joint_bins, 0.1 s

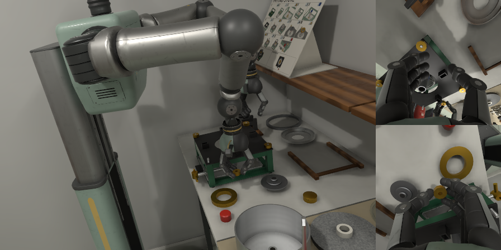R joints 94 16 -126 114 -56 -10 16, 393 -77 893, 0 0 -100, -98 22 0, 22, tips 0 -17 144, 23 12 145, 0 22 148, -23 12 145. L joints 98 39 -113 106 -71 1 -56, 502 202 983, 1 0 -100, 85 -53 0, 37, tips 0 28 145, 23 -26 147, 0 -26 146, -23 -26 146. Torso joints 841. Base. Camera 339 -950 1448, -9 92 -38, 99 2 -17

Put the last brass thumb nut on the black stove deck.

133 125 129 135 129 129 104 14 128 127 128 128 128 128 128 128 128 128 128 128 128 128 128 128 128 128 128 75 128 128 128 128 128 128 128 128 128 128 128 128 128 128 128 128
